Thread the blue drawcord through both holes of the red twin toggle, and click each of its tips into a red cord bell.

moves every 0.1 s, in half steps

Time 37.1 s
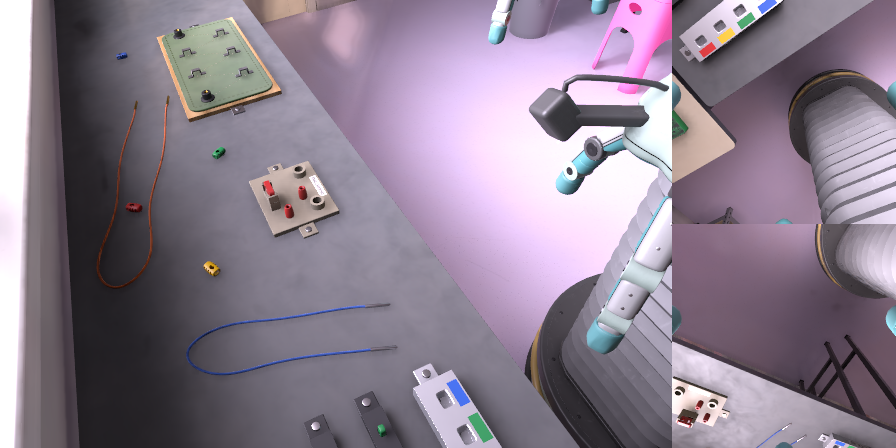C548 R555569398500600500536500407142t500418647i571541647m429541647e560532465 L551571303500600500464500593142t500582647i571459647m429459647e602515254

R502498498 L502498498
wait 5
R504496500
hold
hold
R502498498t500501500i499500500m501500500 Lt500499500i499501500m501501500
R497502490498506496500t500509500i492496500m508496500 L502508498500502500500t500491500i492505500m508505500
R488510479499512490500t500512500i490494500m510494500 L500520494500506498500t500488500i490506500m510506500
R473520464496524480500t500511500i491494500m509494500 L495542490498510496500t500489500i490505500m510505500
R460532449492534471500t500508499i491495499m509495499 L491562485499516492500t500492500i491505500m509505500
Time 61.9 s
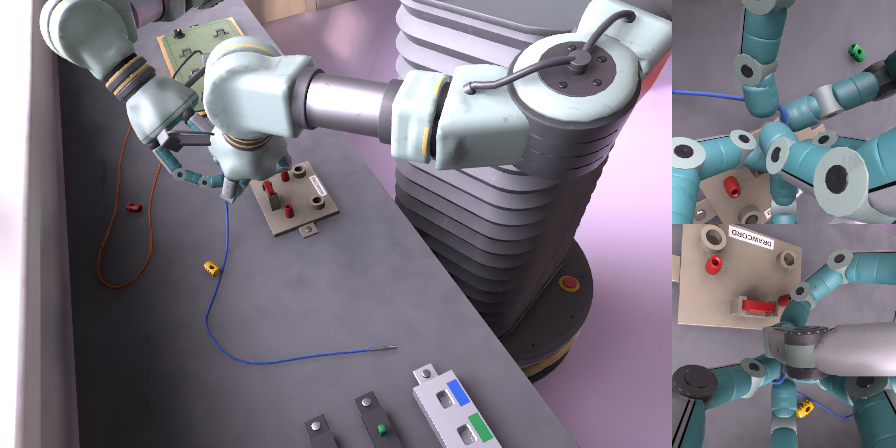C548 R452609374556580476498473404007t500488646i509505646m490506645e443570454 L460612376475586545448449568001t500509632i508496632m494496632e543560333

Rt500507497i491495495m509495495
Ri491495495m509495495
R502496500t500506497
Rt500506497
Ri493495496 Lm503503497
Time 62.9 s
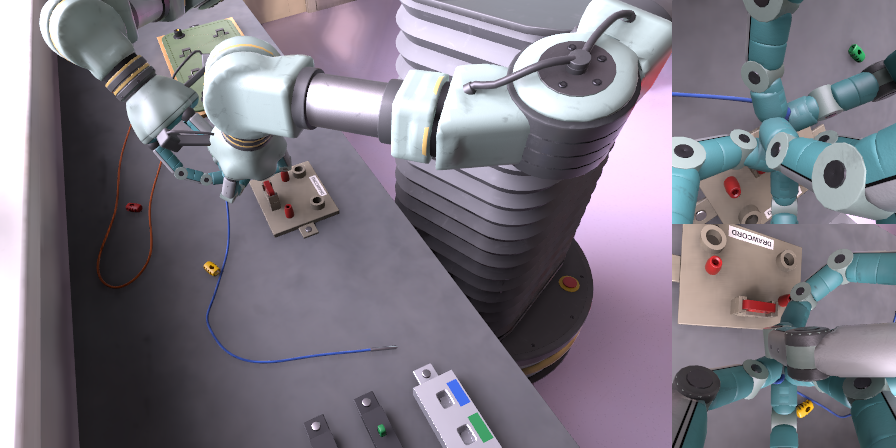C548 R452609374556580477498473404000t500490645i507505645m495503643e443570454 L460612376475586545448449568001t500509632i508496632m494497632e543559333

Lt500498499i498502499m502501499
Lt500501500i499500500m501500500
Lt500502500i501499500m499499500
Lt500503500i503498500m497498500
Rt500505498i495496497m503498498 Lt500504500i504498500m496498500
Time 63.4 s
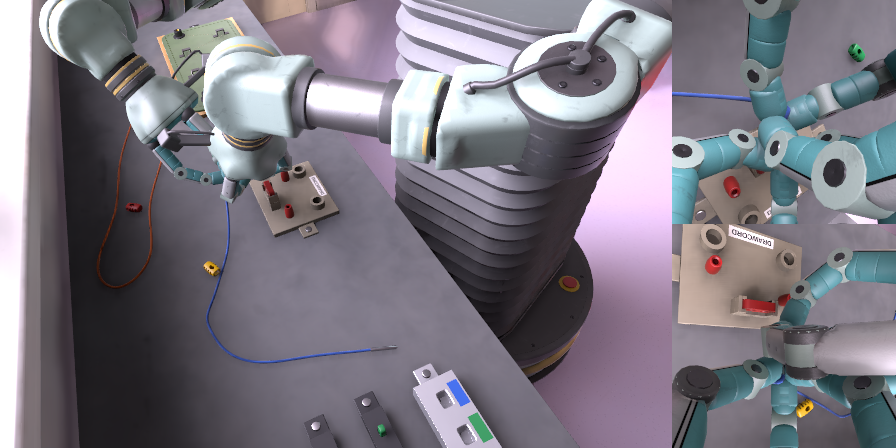C548 R452608374556580476498473404000t500490645i506505645m495503643e443570454 L460612376475586545448449568004t500511632i509495633m493496632e543560333

Li504498500m496498500
hold
hold
L506496500
Ri494495496m504497498 L510494499m499499500
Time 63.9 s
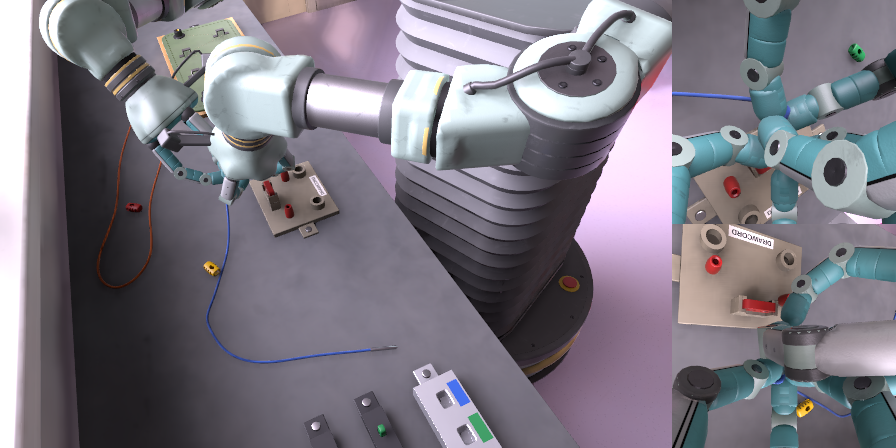C548 R452608374556580476498473404000t500490645i506506645m494503643e443570454 L460612376475586545448449568011t500514633i513493633m489494632e543560332

L518490497
Rt500506497m505497498 L526488496500498500500t500501500
Ri493494496 L534486497498496502500m499499501
R504498500m505497497 L538490499494490504500
R504502498504498498500m505497497 L538496503489484507500
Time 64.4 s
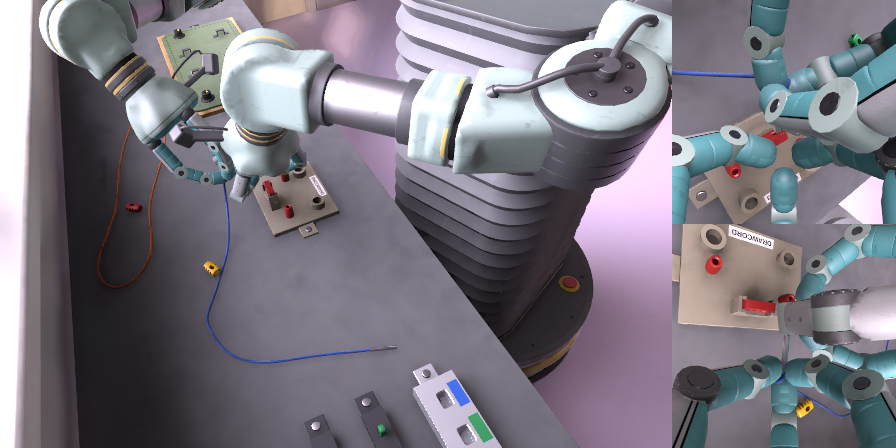C548 R452609374556580476498473404000t500490645i506505645m495503644e443570454 L465610376473586543447449568013t500515633i513493633m488493632e548559328

R504506498506496496500 L538502507485476509500
R506514496513494493500 L533510511483470513500e532518480
R508526495519492491500 L531514515479466514500e525520488
R511534493523490490500 L529516516479464516500
R509540491527488488500 L527516516477462516500
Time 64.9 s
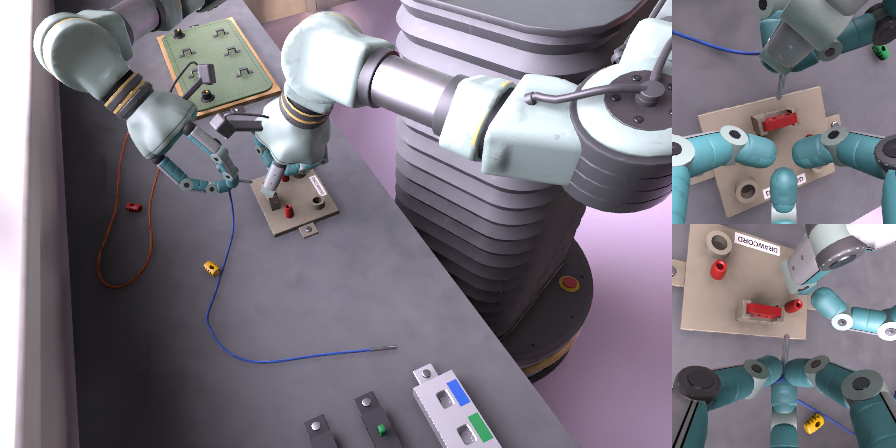C548 R453613373561578487501482402000t500490645i506505645m495503644e443569447 L471613377459588525438453563013t500515633i513493633m488493633e554562324

R509542491527488488500 L525516516479464516500
R509538493525488488500 L523514516481468514500
R508530495521490492500 L519510512485474513500
R508520497517492493500 L513506509489480509500
R506510498 L509502507494488505500
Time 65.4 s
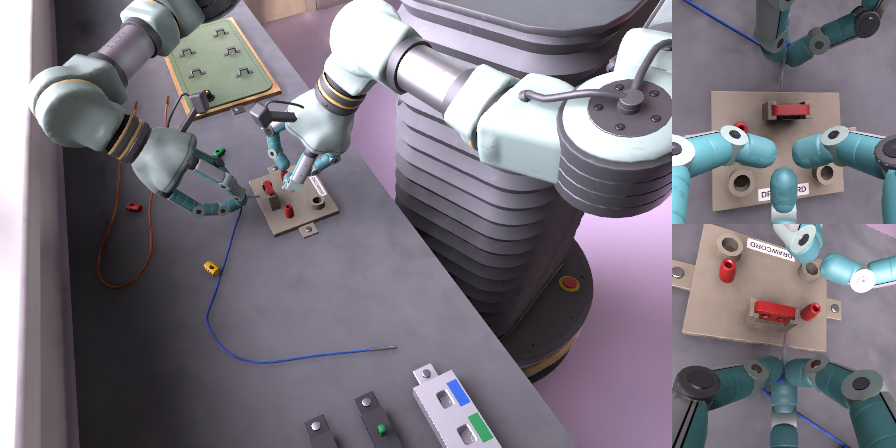C548 R454620372567574503507498400000t500490645i506505645m495503644e448566432 L474616379448585505430454555013t500515633i513493633m488493633e553564326

R506504500506498498500
R504500500
hold
hold
hold
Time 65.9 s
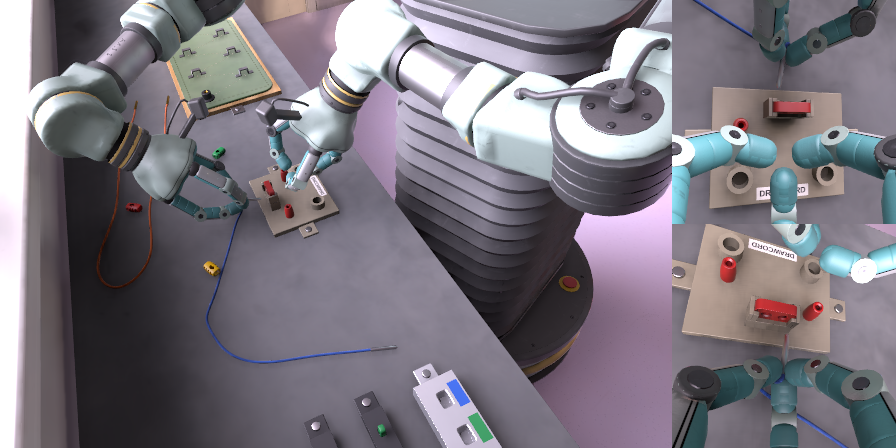C548 R455621372568573507509501400000t500490645i506505645m495503644e449565429 L475616379447585501429454553013t500515633i513493633m488493633e552564326

hold
hold
R506496502
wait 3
R506496502498498500500
R506496502494494498500
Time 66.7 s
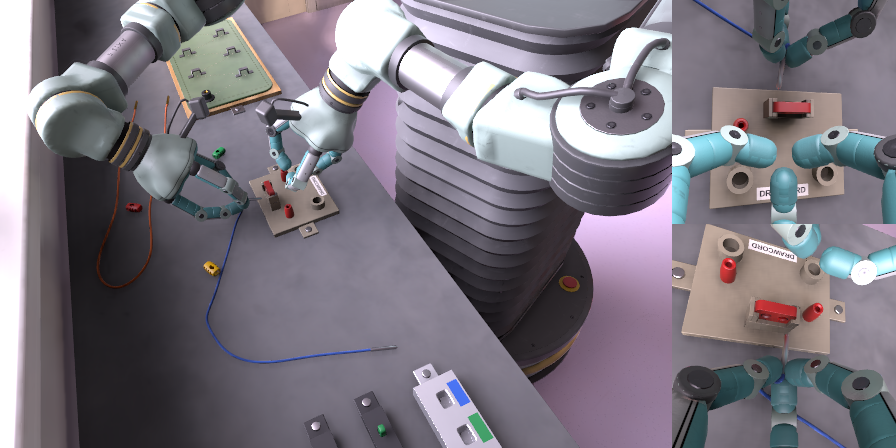C548 R455621372568573507509501400000t500490645i506505645m495503644e449565429 L475616379447585501429454553013t500515633i513493633m488493633e552564326

R508496505492488497500
R510496505488484495500
R514496505486482495500
R516496505486482495500
R517498507490484497500
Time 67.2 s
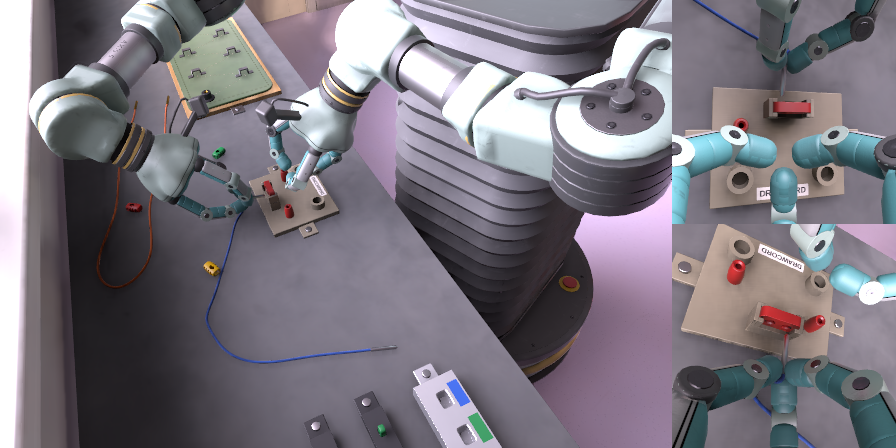C548 R456621373570571509520492402000t500490645i506505645m495503644e449565429 L475616379447585501429454553013t500515633i513493633m488493633e552564326

R517498507492490497500
R519500510496494500500
R519500510
R521500510
R519500508
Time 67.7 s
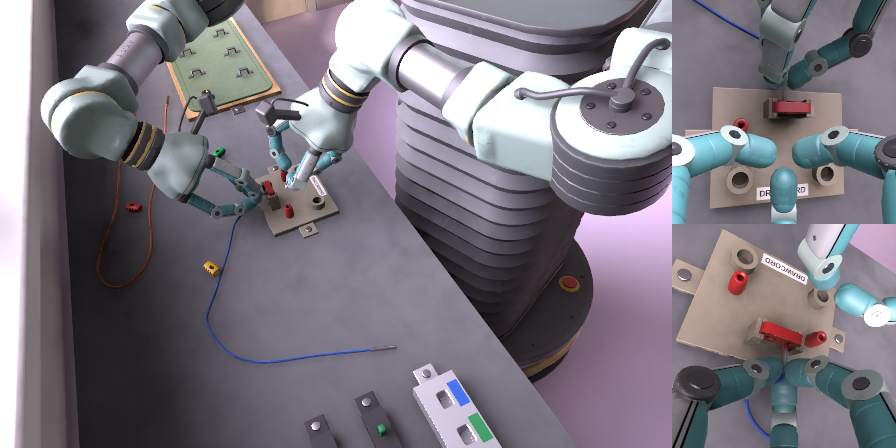C548 R460622374570571510524490403000t500490645i506505645m495503644e448567432 L475616379447585501429454553013t500515633i513493633m488493633e552564326

R515500507
R512498505
hold
hold
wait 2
Rt500504498i496496497m502499498
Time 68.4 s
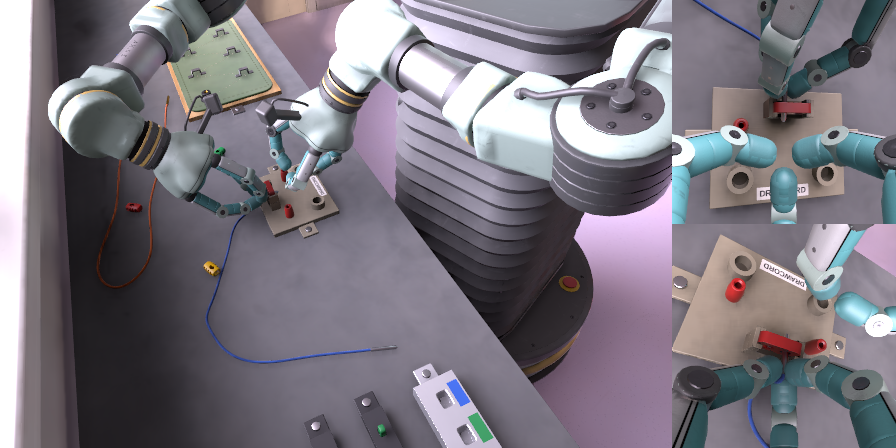C548 R461622375570571509524490403000t500490645i506505645m495503644e448568434 L475616379447585501429454553013t500515633i513493633m488493633e552564326

Rt500499500i502499500m497502501
Rt500496501i506502502m493504503
Rt500496501i507502502m493504503
Rt500496501i507502502
Rt500498501i507502502
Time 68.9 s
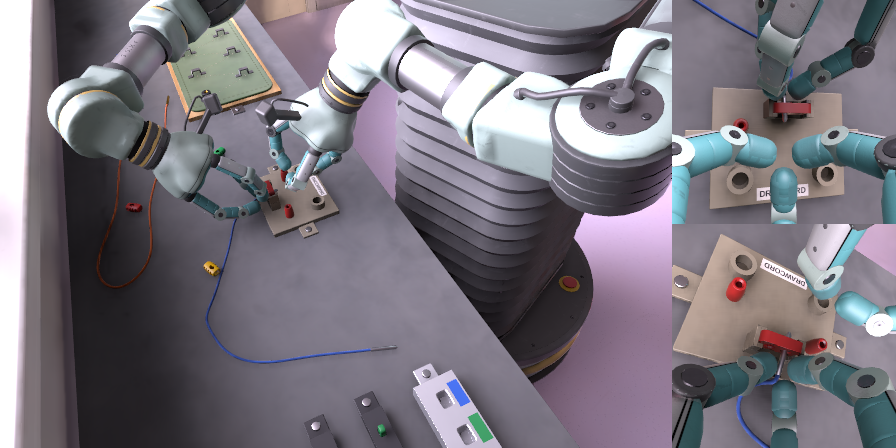C548 R461622375570571509524490403010t500486646i509506645m488507646e448568434 L475616379447585501429454553013t500515633i513493633m488493633e552564326

R506498500502504500500i507502502
R504500500506506500500i507502502
R502502500514514501500i507502502
R500504500520520502500i507502503
R496506500526526504500t500501499i507502503
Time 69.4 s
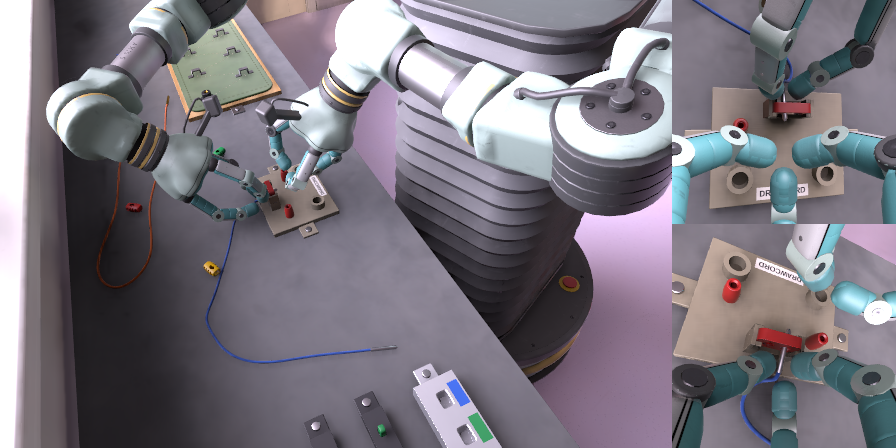C548 R460623375570571509516497401014t500485647i513507646m488508647e448568433 L475616379447585501429454553013t500515633i513493633m488493633e552564326

R494508500530530504500
R494508500530530504500
R494506500528528504500i502501501
R496504500522522504500i497499499
R498502500516516503500i495499498
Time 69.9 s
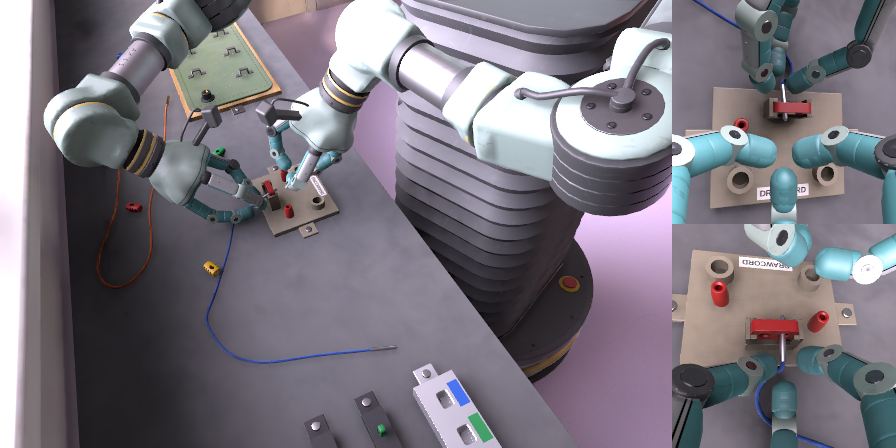C548 R458625374570571510498515401016t500486646i517509648m488508647e450569430 L475616379447585501429454553013t500515633i513493633m488493633e552564326

hold
Ri497499499
hold
hold
R504500502t500504500i496498500m504497500
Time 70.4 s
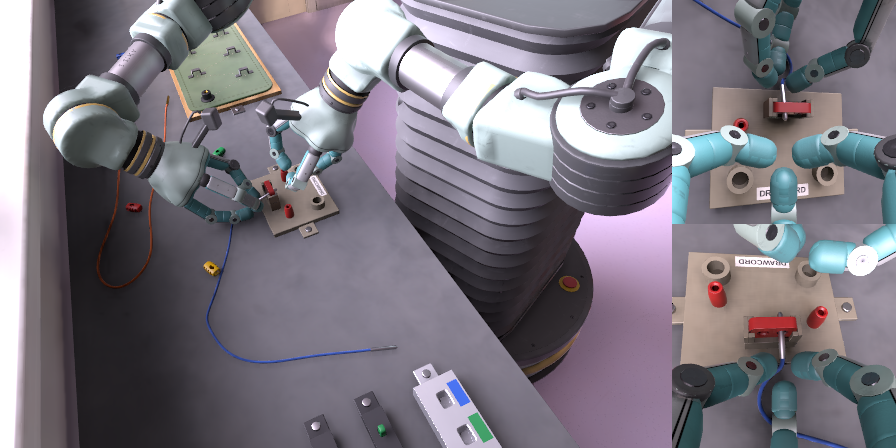C548 R458625374570571510494519402013t500486646i512507646m488508647e450569430 L475616379447585501429454553013t500515633i513493633m488493633e552564326

R502502504500500502500
R502504504i496498500
R502504504t500502499i496497498m504498498
Rt500506497i492495495m508495495
Rt500508496i489494493m511494493
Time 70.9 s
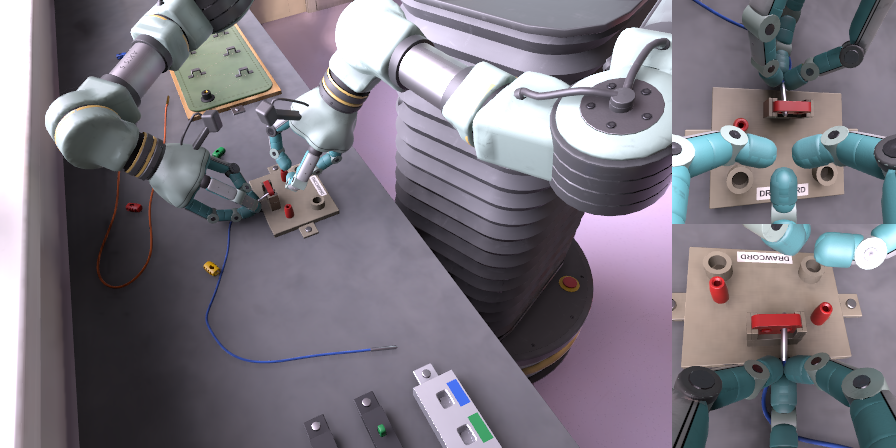C548 R458626375569571509494519402001t500491645i508504646m493504645e450569430 L475616379447585501429454553013t500515633i513493633m488493633e552564326

Rm509495495
hold
R506496502i491494495m507496496
R510492503
R512490503
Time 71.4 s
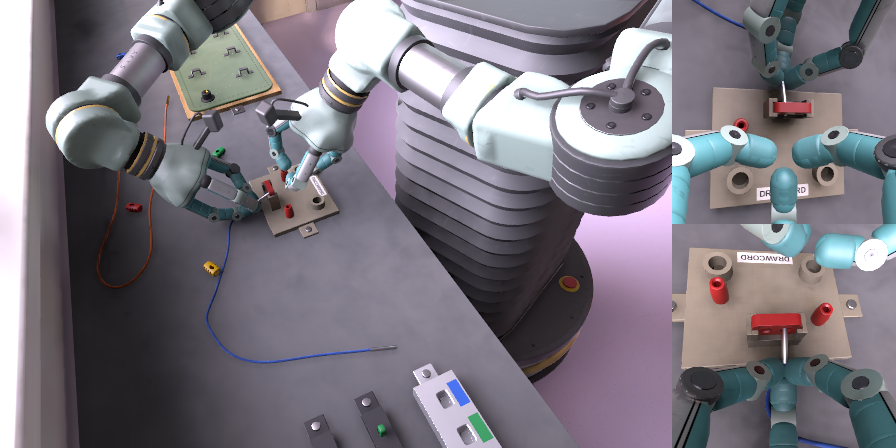C548 R458626375569571509494519402000t500492645i506504645m495502644e450569430 L475616379447585502429454553013t500515633i513493633m488493633e552564326

R516486503
R518486503
R518486503t500505498i494496496m505498497
R516488503t500502499i497498498m502500499
R514490503t500501500i498498499m501500500
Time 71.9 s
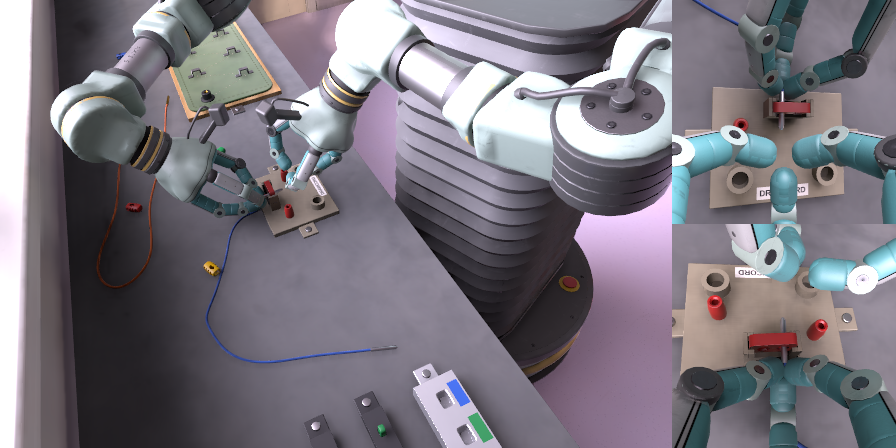C548 R461624375569571510494519402000t500491646i507505645m494503644e449570433 L475616379447585501429454553013t500515633i513493633m488493633e552564326

Rt500499500i500499500m499501501
Rt500502499i497497498m502499499
Rm503499499
R504496500t500503499i496497498
hold
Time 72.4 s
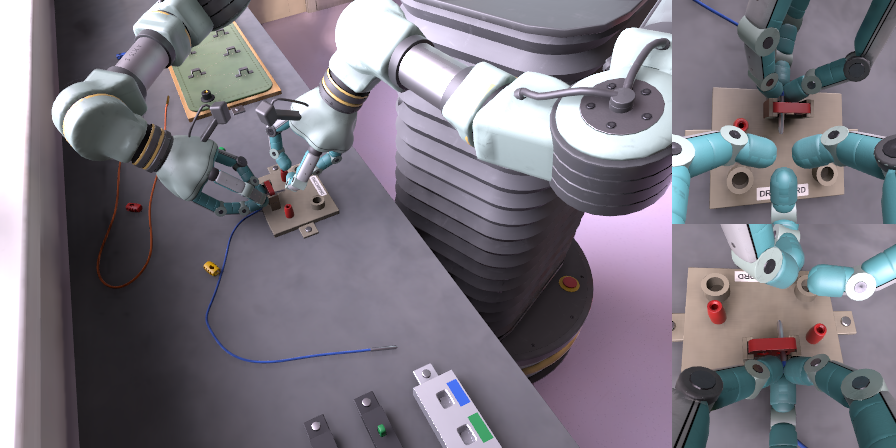C548 R461624375569571510494519402000t500491646i507505646m494503645e448570434 L475616379447585501429454553013t500515633i513493633m488493633e552564326

Rm504499498
Rt500504498i495497497m504498498
hold
hold
Ri496497498
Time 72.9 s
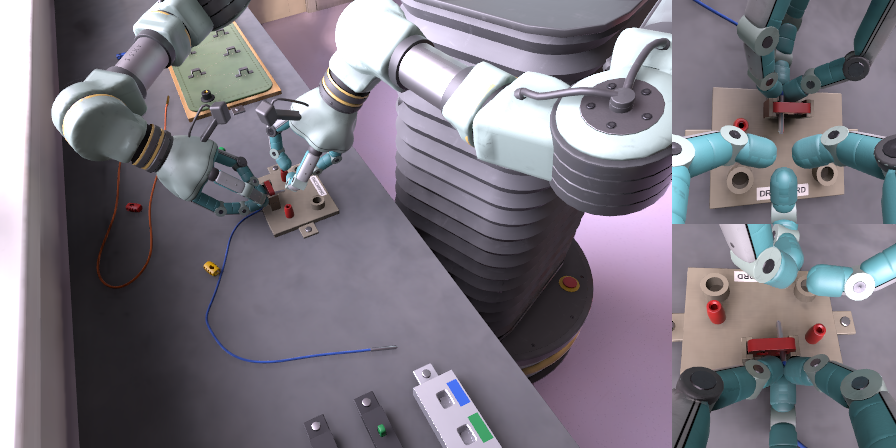C548 R461624375569571510494519402000t500491646i507505646m494503645e449570434 L475616379447585501429454553013t500515633i513493633m488493633e552564326

Rt500501499i498498498m502500499
Rt500498500i502500500m497502500
Rt500495501i505502501m494504502
Ri505502501
Rt500495501i505502501m496503501
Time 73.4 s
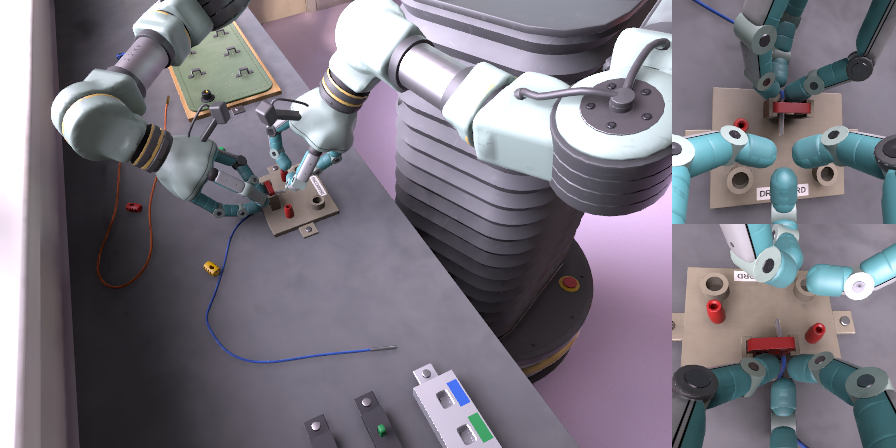C548 R461623375569571509494519402009t500488646i510506646m489506647e448570434 L475616379447585501429454553013t500515633i513493633m488493633e552564326

Ri504502501
Rt500496501i504501501
R500496500i504501501
R498496500
R494496500
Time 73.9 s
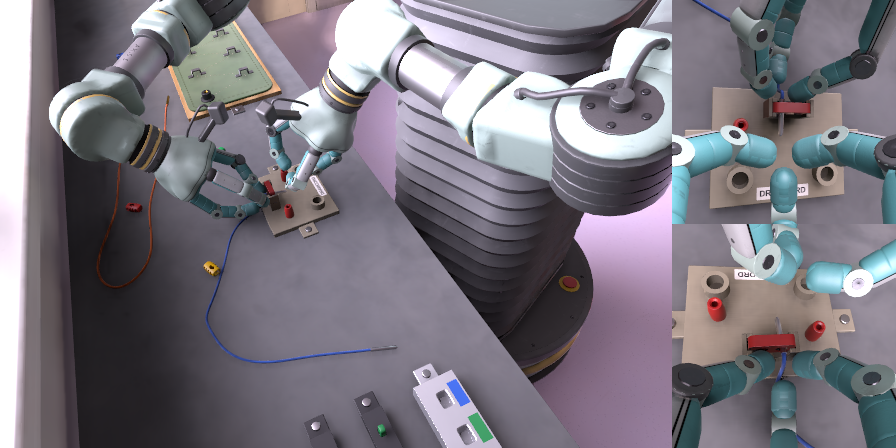C548 R460623375569571510494519402015t500484647i514508647m488507646e449569433 L475616379447585501429454553013t500515633i513493633m488493633e552564326

R494496498t500501500i501500500
R494496498i499500500
hold
Rt500501500i498499500
hold
hold
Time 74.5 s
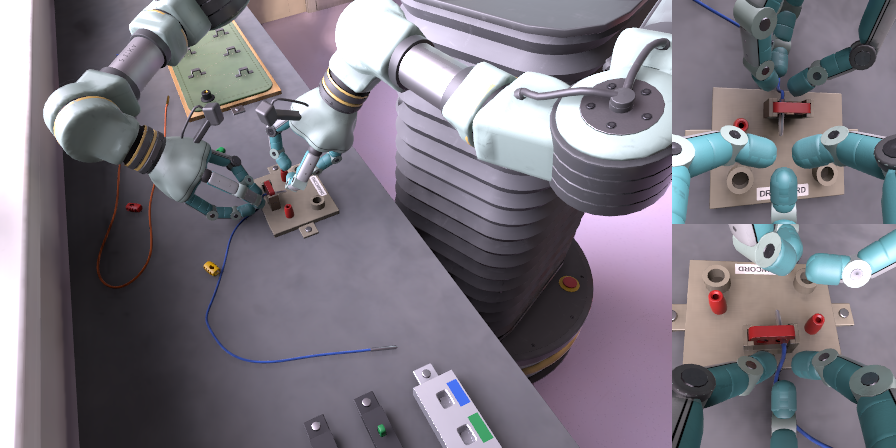C548 R459623374569571510494519402013t500485647i513507647m488507646e449568432 L475616379447585501429454553013t500515633i513493633m488493633e552564326

hold
R500490502496500502500 L502500500496500500500
R496482502492498503500 L500504500490502497500
R488468503483498507500 L498512502482504495500e469472516
R482456505477496510500 L496518504477506492500e454456524
R474442504469496514500 L494524505473506490500e445442530
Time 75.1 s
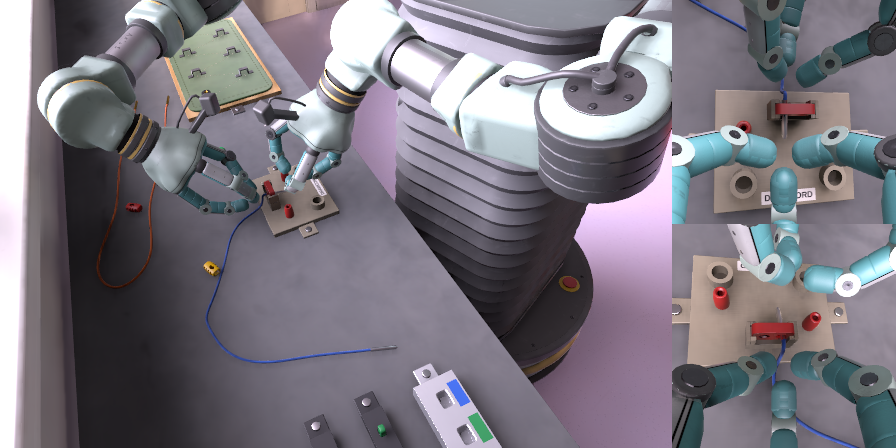C548 R457620374567574505495511401013t500485647i512507647m488507646e447567436 L474618379449586496429460558013t500515633i513493633m488493633e548561328

R470432504465494515500 L492526503471508490500e443444537
R466426503461494517500 L490526501475506490500e449458540
R466426503461494517500 L490526497481504492500e461470533
R468432503463494515500 L492522497488502495500e474482524
R472440504467494513500 L494518498494502498500e485492515
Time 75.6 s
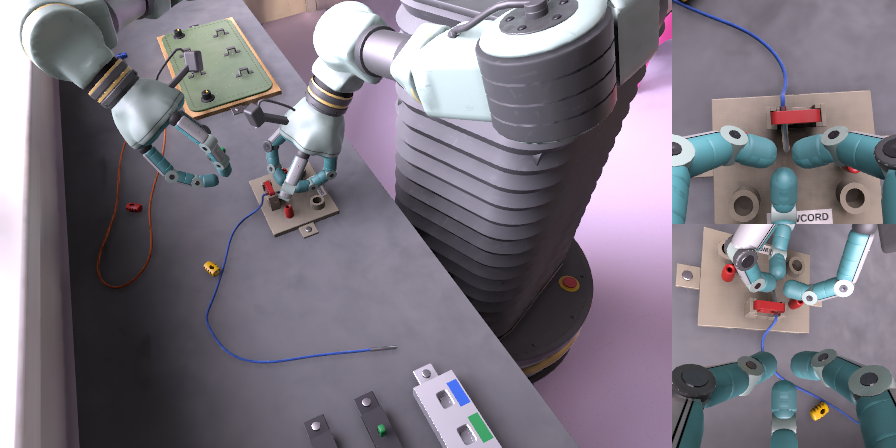C548 R449606375558580487499485401013t500485647i512507647m488507646e441563448 L472624379454587483429475566013t500515633i513493633m488493633e539552335

R480454502475496510500 L496512498e493500507
R486466501481498507500 L498508498
hold
hold
hold
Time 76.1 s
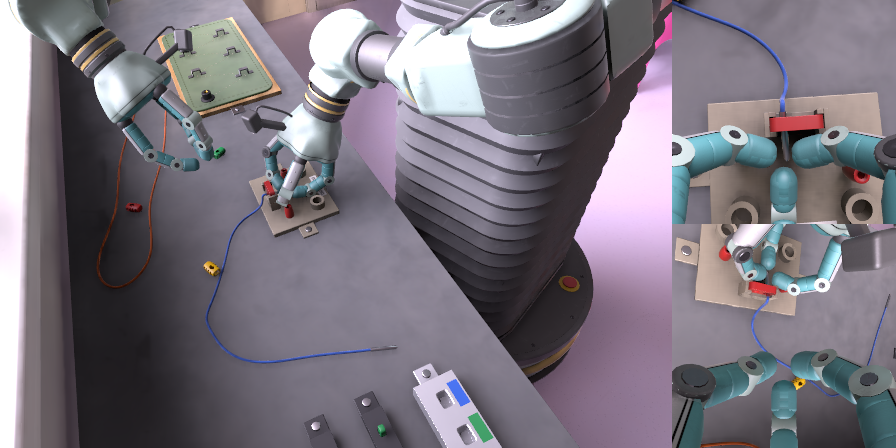C548 R446600375555581478502472404013t500485647i512507647m488507646e440562452 L471626379454587483429476566013t500515633i513493633m488493633e538551336

L500500500
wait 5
R502496500
Lm499500501
hold
Lm498500501
hold
hold
Lt500495500i495502500m504503500
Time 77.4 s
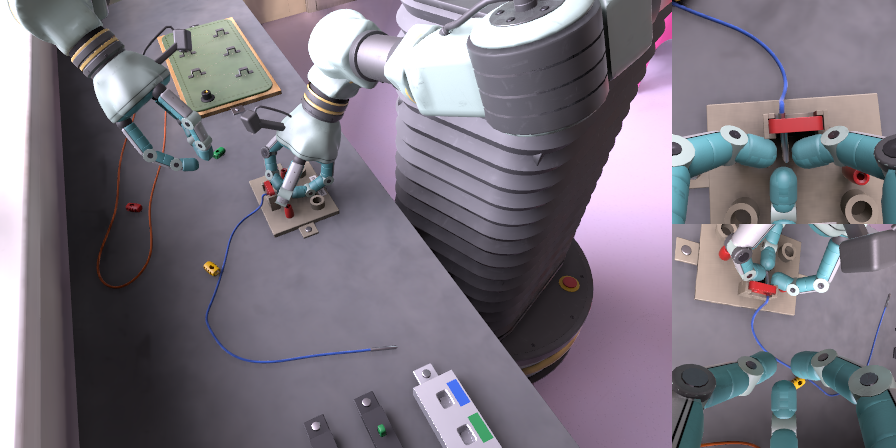C548 R445600375555581478502472404013t500485647i512507647m488507646e440562452 L471626379454587483429476566013t500515632i513493633m488493632e538551336

hold
Lt500495500i495502500
Lt500495500i495503500m505502500
Lt500500501i500501500m504502500
Lt500501500m504502500
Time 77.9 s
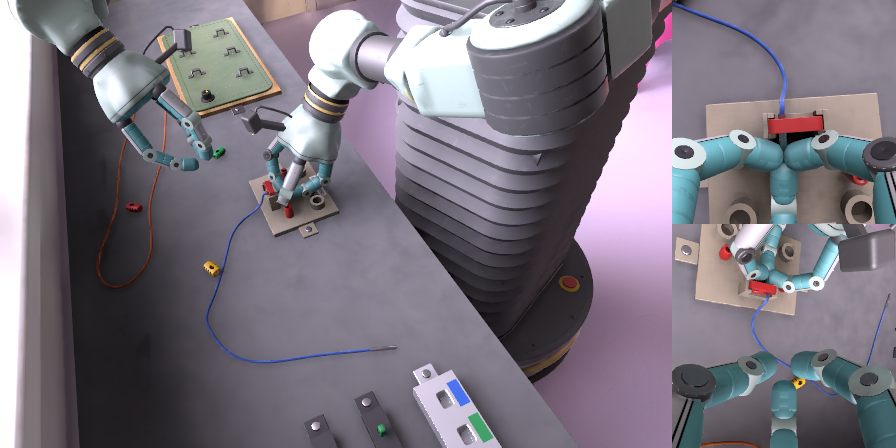C548 R445600375555581478502472404013t500485647i512507647m488507646e440562452 L471627379454587483429476566002t500509633i508495634m494496633e538552336

Lt500498498i497503497m502501498
Lt500495497i494504495m503502496
L504498500t500497498i495503497m501501498
hold
L510496501i497502498
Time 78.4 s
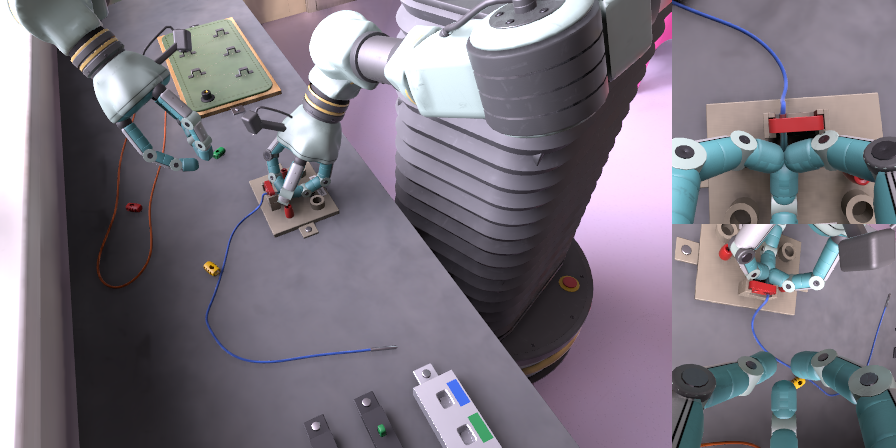C548 R445600374555581478502472404013t500485647i512507647m488507646e440562452 L471627379454587483429476566000t500509632i507495633m494497632e538552336

R504498500 L514496503
L522494506
L529492510
L537488513i497503498
L545486516
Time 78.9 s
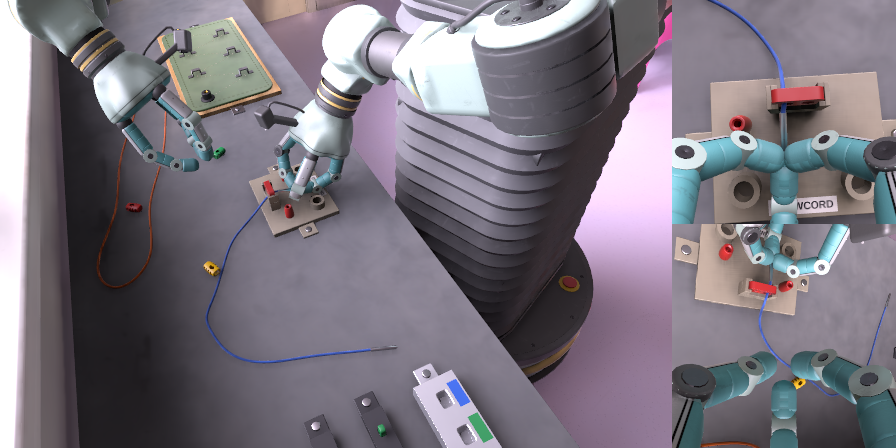C548 R445600374555581478502472404013t500485647i512507647m488507646e440562452 L475626380454587483429476566000t500509632i507495633m494497632e538551335

L549482516500502498500t500497498
L549482516500502494500i497503497
L547480512503506488500
L544482508506508480500
L540482501508512473500
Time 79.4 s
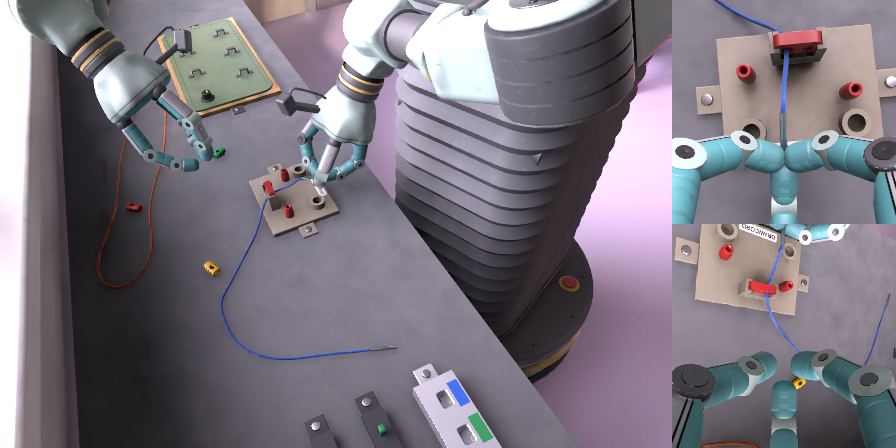C548 R445600375555581478502472404013t500485647i512507647m488507646e440562452 L485623383460591486430480568000t500509632i507496632m494497632e540547333

L536482497509514465500
L533482495511516459500
L531484494512518457500
L531488494511518459500
L532498497511516463500
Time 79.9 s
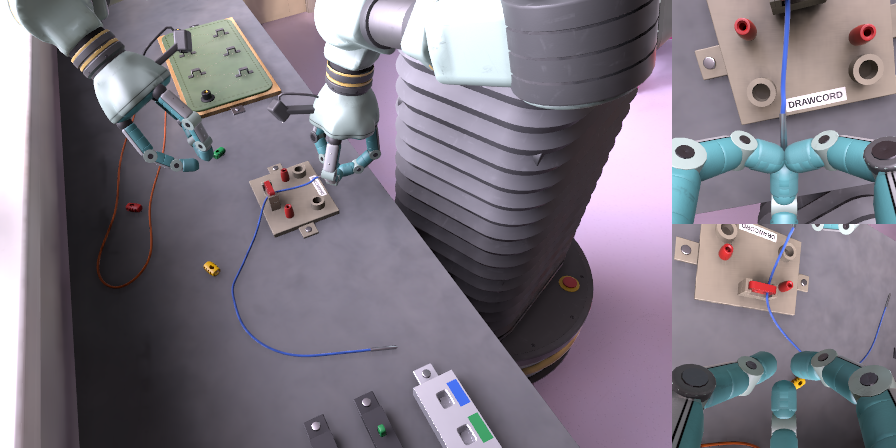C548 R445600374555581478502472404013t500485647i512507647m488507646e440562452 L492620382484598495434493575000t500509632i507496632m494497632e541542331

L534510499509512469500
L534526499506508476500
L534538501503506484500
L530546502
L522542502
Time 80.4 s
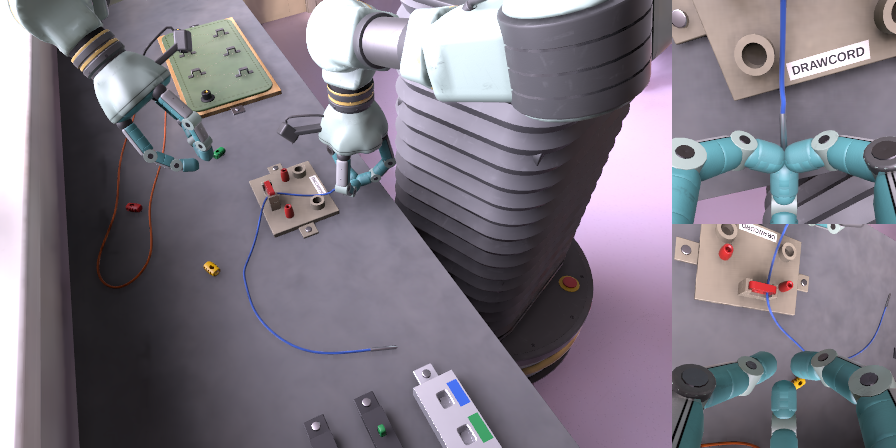C548 R445600374555581478502472404013t500485647i512507647m488507646e440562452 L499627382500600500438500579000t500509632i507496632m494497632e541545331

L514536501
L508526501
L504516500
L504508500
hold
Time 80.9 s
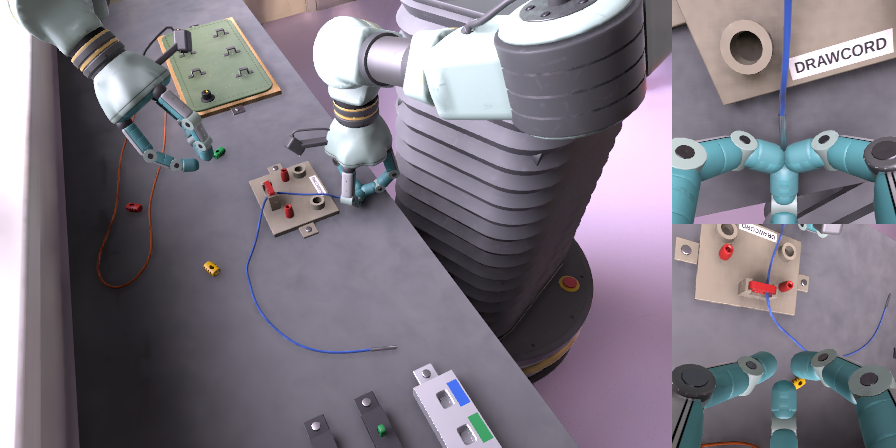C548 R445600374555581478502472404013t500485647i512507647m488507646e440562452 L500632382500600500438500579000t500509632i507496632m494497632e542548331

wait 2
Li498502498
Lt500499500i499501500m501500500
Lt500501500i501500500m499500500
Lt500502500i502499500m498499500
Lt500504500i503498500m497498500
